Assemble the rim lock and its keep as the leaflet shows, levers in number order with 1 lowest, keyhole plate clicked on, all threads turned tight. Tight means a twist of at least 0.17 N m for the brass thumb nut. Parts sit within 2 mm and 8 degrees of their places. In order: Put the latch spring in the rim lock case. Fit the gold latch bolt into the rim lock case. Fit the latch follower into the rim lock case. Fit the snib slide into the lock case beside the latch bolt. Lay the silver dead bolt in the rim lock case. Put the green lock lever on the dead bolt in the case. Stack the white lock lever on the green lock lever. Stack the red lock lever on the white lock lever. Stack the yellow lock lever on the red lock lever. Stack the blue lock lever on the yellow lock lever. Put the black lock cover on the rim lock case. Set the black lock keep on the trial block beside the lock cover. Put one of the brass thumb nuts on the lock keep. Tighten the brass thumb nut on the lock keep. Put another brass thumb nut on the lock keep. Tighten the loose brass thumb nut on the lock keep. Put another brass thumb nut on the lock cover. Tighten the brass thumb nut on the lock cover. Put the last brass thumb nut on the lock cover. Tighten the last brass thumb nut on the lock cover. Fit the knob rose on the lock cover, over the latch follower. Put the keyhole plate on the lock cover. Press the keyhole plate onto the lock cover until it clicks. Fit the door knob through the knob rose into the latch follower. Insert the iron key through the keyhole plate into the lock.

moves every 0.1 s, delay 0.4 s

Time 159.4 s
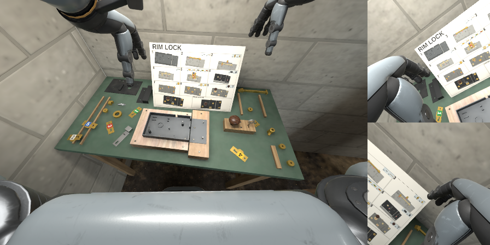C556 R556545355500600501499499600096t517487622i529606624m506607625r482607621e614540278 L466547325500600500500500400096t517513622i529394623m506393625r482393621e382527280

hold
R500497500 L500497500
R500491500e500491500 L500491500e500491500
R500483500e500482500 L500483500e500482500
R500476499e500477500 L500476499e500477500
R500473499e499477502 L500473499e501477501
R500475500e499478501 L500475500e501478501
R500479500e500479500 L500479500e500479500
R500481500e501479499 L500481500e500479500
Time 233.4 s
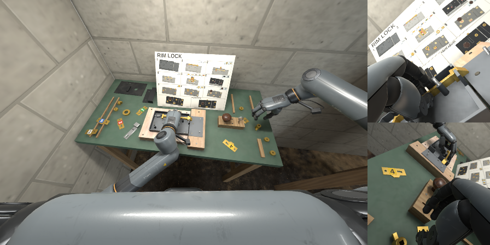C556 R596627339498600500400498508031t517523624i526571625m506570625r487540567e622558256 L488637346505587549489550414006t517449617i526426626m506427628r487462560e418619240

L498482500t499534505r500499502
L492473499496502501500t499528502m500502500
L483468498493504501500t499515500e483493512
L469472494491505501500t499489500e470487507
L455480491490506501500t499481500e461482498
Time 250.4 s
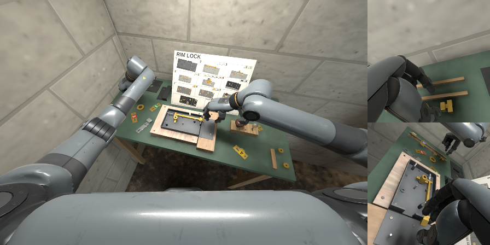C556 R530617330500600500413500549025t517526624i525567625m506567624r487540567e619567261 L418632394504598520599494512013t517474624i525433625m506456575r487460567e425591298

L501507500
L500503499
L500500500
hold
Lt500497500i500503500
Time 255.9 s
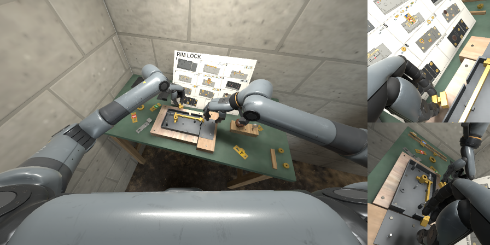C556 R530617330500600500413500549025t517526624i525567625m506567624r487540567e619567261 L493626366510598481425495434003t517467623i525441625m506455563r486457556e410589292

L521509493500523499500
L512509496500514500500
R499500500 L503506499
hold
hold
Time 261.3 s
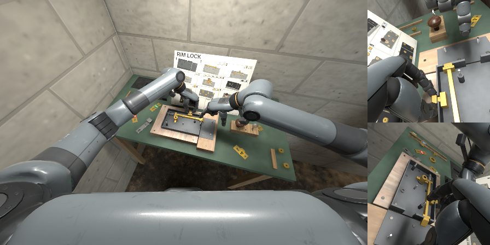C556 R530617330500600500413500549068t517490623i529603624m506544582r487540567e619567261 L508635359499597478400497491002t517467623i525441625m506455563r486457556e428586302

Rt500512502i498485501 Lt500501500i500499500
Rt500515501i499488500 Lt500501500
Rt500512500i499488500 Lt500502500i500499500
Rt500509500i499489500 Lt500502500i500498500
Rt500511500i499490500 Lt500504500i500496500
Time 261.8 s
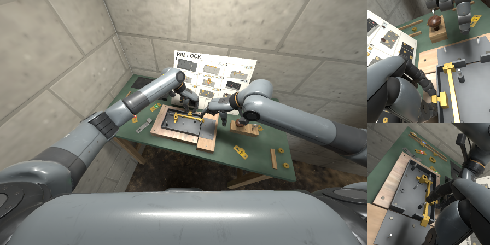C556 R530617330500600500413500549061t517492623i528595625m506544575r487540567e619567261 L508635359499597478400497491003t517467623i525440625m506455563r486457556e428586302

Rt500511500i499495500
Rt500504500i500499500 Lt501504500i500498500
Rt500504499i499490498m500500499r500500499
Rt500497500i500499500m500499500r500499500 Lt501503500
Rt500503500m500500501r500500501
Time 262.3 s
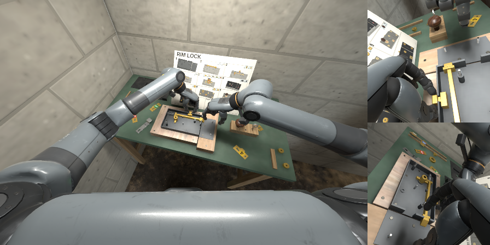C556 R530617330500600500413500549033t517511624i526577625m506544575r487540567e619567261 L508635359499597478400497491008t516470623i525437625m506455563r486457556e428586301

Rm500500501r500500501
Ri500501500 Lt502503501
hold
hold
hold
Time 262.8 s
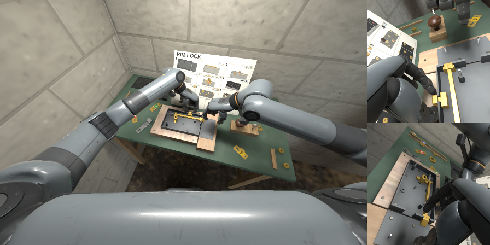C556 R530617330500600500413500549027t517515624i526575625m506544575r487540567e619567261 L508635359499597478400497491011t516472623i525435625m506455563r486457556e428586301

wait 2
Lt501502501
L499498499
L499489499
L499479499
L490474499501495500500t502501500
L479475499502490500500t501500500m500501502r500501502
L466478499503487500500t499499500m500501507r500501505
R497500500 L456481499503485500500i500499500m500502507r500501505
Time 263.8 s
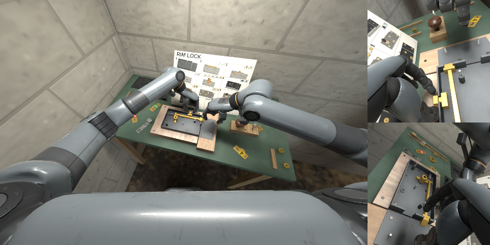C556 R530617330500600500413500549025t517517624i526575625m506544575r487540567e619567261 L508633359499597478400497491012t516473624i525435625m506455563r486457556e427586302

R485502503501502500500 L451484500503484500500m500501507r500501505
R469504505502505499500 L451485500503484501500m500500505r500501505
R456505508503506499500 L451485500503484502500m500499504r500501504
R448506510504507499500 L451486500503483502500r500501503
R445506509505508499500 L451486500502484501500
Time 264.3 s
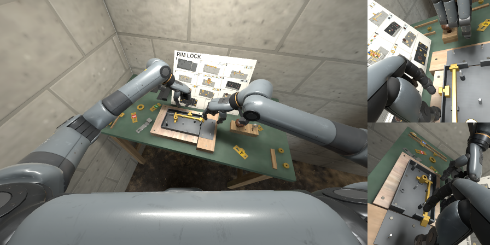C556 R530617330500600500413500549025t517517624i526575625m506544575r487540567e619567261 L495620359503598482404498472011t517473624i525435625m506457569r487458560e412585296

R445506509505508499500 L451485500502484501500
R445506509505508498500 L451485500503484502500r500500501
R446506509504507498500 L451486500503484503500
R446507510504507499500 L451486500502483503500
R445507510505508499500 L452486500502483503500
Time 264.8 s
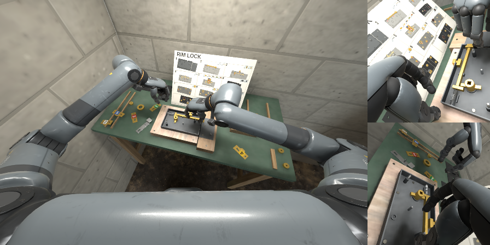C556 R507620335502600506419498559025t517517624i526575625m506544575r487540567e604585276 L468612360506599490418499443012t517473624i525435625m506456575r487460566e392583282

R445507509505508498500 L453486500503484503500
R446507509504508498500 L454486499502485503500
R448508510504508498500e445497514 L460488500501487503500
R450511510504507498500e447494510 L469490501501490502500
R460516508503506498500e456496503 L482495501501494501500
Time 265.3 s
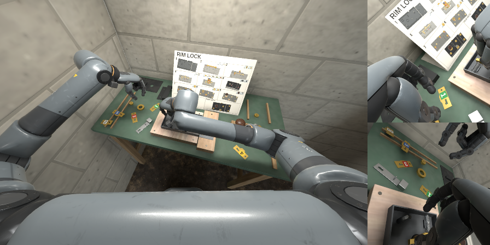C556 R477623341507599513428495570025t517517624i526575625m506544575r487540567e575596291 L440604360504600496440499420012t517473624i525435625m506456575r487460567e380577267

R472519506503505499500
R487514503502503500500
L502499499500500501500
R502502501
hold
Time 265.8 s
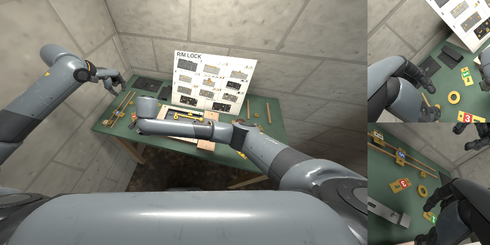C556 R450628346514597518438494579025t517517624i526575625m506544575r487540567e546595297 L422599361501600500458500409012t517473624i525435625m506456575r487460567e375572259

hold
R501510503500501500500
R502521506500502500500
R502525504
R501524501
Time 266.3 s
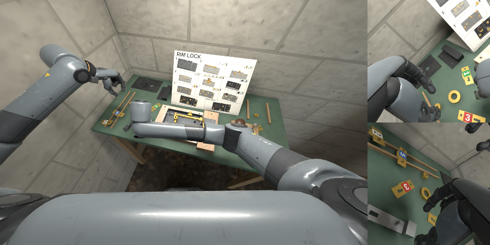C556 R446632347514597520441492580025t517517624i526575625m506544575r487540567e542595297 L421599360500600500459500409012t517473624i525435625m506456575r487460567e374572259

R500520500
R500515499
R500508500
hold
L500500501
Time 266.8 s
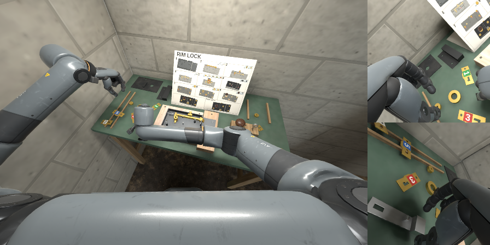C556 R447642348515597520442492581025t517517624i526575625m506544575r487540567e541597294 L421599360500600500459500409012t517473624i525435625m506456575r487460567e375572259

hold
Rt502502500i500498500
Rt501505500i499495500
hold
Rt501505500i499495500
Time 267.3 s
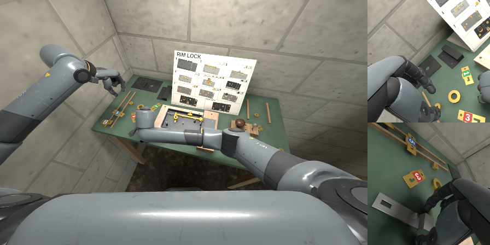C556 R446645349514597520442492581025t516518624i526575625m506544575r487540567e541598294 L421599361500600500459500409012t517473624i525435625m506456575r487460567e374572259

R501502501t501505500i499495500
Rt501505500i499495500
Rt501506500i500499500
Rt501506500i500501500
Rt501507500
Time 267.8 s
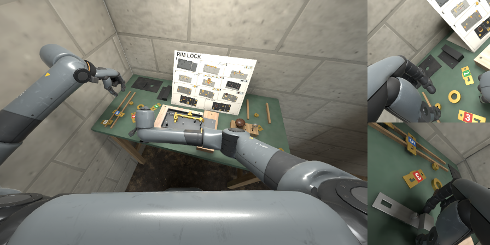C556 R446645348515597519442493581021t515519624i526570625m506544575r487540567e541598294 L421599361500600500459500409012t517473624i525435625m506456575r487460567e374572260

Rt501507500
Rt501507500
Rt502505499i500496499m500500499r500500499
Rt503513496i499487496m500500497r500500498
Rt503521493i498478493r500500497
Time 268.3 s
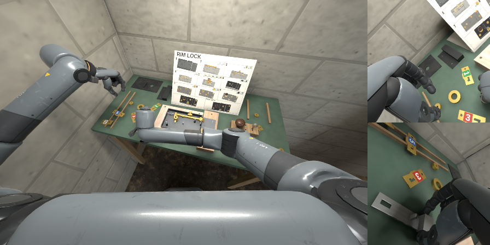C556 R446645348515597519442492581015t515524624i525568625m506544575r487540567e541598294 L421599361500600500459500409012t517473624i525435625m506456575r487460567e374572259

Rt504526491i498475491m500500497r500500497
Rm500500497r500500497
Rt505526491i498476490m500500497r500500497
Rm500500497r500500497
Rm500500497r500500497
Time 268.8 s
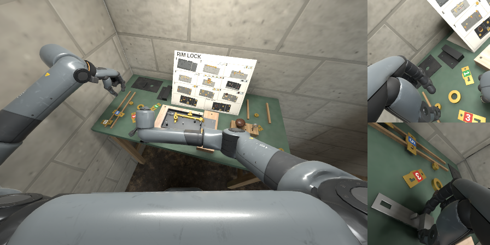C556 R446646348514597519442492581010t515528623i525565625m506544573r487540565e541598294 L421599361500600500459500409012t517473624i525435625m506456575r487460567e375572259

hold
R500497500t507525491m500500497r500501497
R500492500
R500489501t507519494i499482493m500500497r500501498
R500488500t506511498i499489497r500501499e501495505
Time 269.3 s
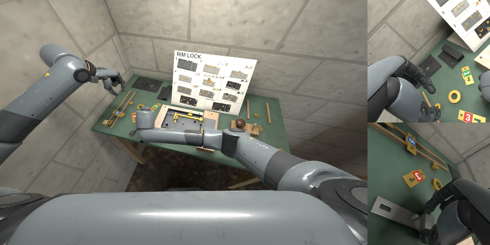C556 R447646348514597520442492581009t513529623i525565625m506544568r487540560e541598293 L421599361500600500459500409012t517473624i525435625m506456575r487460567e375572259

R501480499500505500500t506513497i499488496m500501498r500501499e498494504
R504470499500512500500t505516496i499485495r500501499e494495503
R513464497500517501500t504519494i499482494
R525464494500519500500t503522493i498480492
R537474492500520500500t504524492i498478491
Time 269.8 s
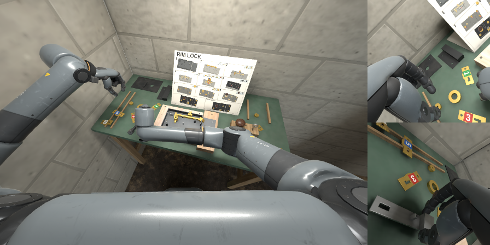C556 R447641349515597520443492582011t515527623i525565625m506544564r487542557e542597294 L421599361500600500459500409012t517473624i525435625m506456575r487460567e375572259

R544485491499520500500t505526491i498475490
R548493491499521500500
R549497490500521499500e521511490
R549499489500521499500e522510489
R549499489500521499500e520511487
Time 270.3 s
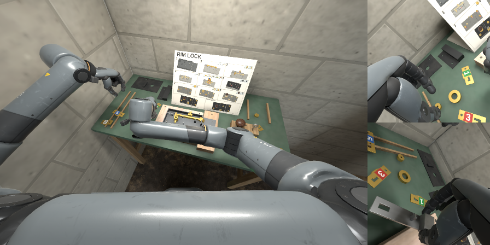C556 R460625346519597514472491596010t514528623i525565624m506545563r486543556e543598294 L421599361500600500458500409012t517473624i525435625m506456575r487460567e375572259

R549499490500521499500e517514483
R548499490500520500500e500529459
R548500490500520500500e483537439
R549503488499521499500e480530440
R545508489500520498500e488518455
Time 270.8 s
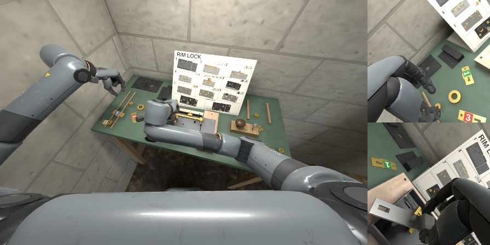C556 R486623340522597506511492599010t514528623i525565625m506545563r486543556e554604288 L421599361500600500458500409012t517473624i525435625m506456575r487460567e375572259

R539514492500518498500e497510469
R524516496500511499500t508525492
R508513498
R501506500500501499500
hold
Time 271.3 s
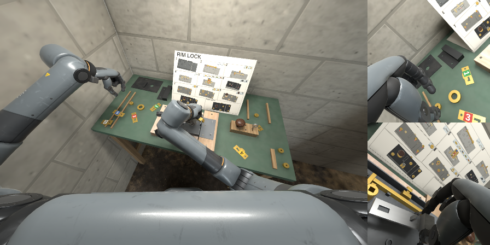C556 R511625334522597497547492588010t513528623i525565625m506545563r486543556e550618263 L421599361500600500459500409012t517473624i525435625m506456575r487460567e375572260

hold
hold
R500501499502499504500
R499502498503498508500
R500501498502498506500
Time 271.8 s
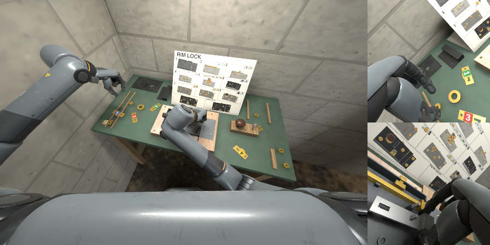C556 R515630333523597495553492585010t515528623i525565625m506545563r486543556e551620258 L421599361500600500459500409012t517473624i525435625m506456575r487460567e375572259

hold
hold
hold
R499500500
R499500500
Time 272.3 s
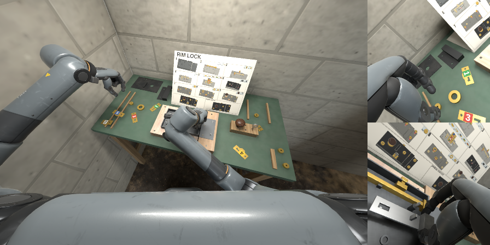C556 R514630333515599498551493586010t515528623i525565625m506545563r486543556e552621255 L421599361500600500459500409012t517473624i525435625m506456575r487460567e375572259

R499501500
R500503500
R501505500
R501505500
R501505500
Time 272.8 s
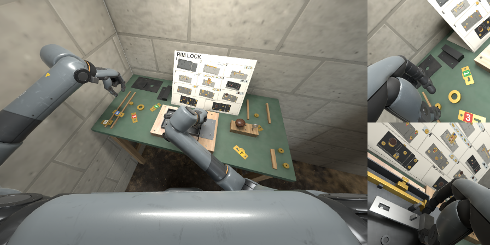C556 R514631333515599498551493586010t515528623i525565625m506545563r486543556e552621255 L421599361500600500459500409012t517473624i525435625m506456575r487460567e375572259

R501504499
R501504499
R501504500
R500505500
R500505500
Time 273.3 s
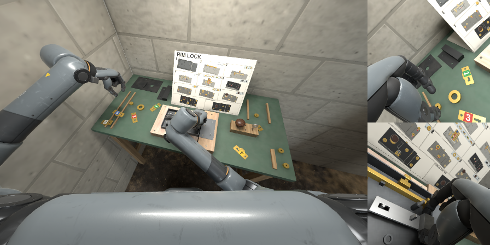C556 R514634333516599498551493586010t515528623i525565625m506545563r486543556e553621254 L421599361500600500459500409012t517473624i525435625m506456575r487460567e375572259

R500504499
hold
hold
R500500500
hold
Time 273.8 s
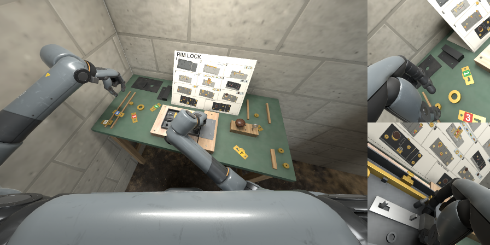C556 R515636333515599498551493586010t515528623i525565625m506545563r486543556e554621252 L421599361500600500459500409012t517473624i525435625m506456575r487460567e375572259

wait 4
R501499500
R502499500
hold
hold
hold
Rt503513497i499487496
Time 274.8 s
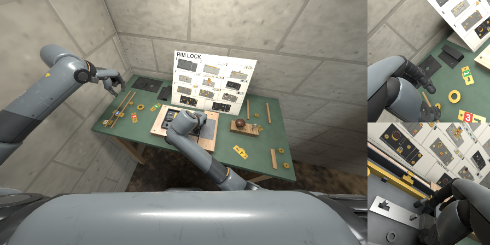C556 R515636333516599498551493586010t515528623i525565625m506545563r486543556e554621252 L421599361500600500459500409012t517473624i525435625m506456575r487460567e375572259

R500500500t500499500i500499500
Ri500501500
Rt500499500i500502500
Rt500499500i500502500
Rt500498500i500502500
Rt501495500i500504500m500499504r500499504
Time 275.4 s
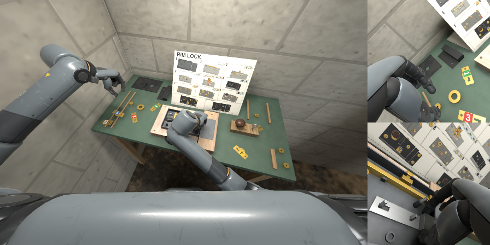C556 R515636333515599498551493586012t515527624i525565625m506545563r486543556e554621252 L421599361500600500459500409012t517473624i525435625m506456575r487460567e375572259

Rt502494500i500503500m500500506r500499505
Rt503495500m500500506r500500506
Rm500500506r500499505
R500490500t502498500m500500505r500499505
R500471501m500500504
R500468501t500501500
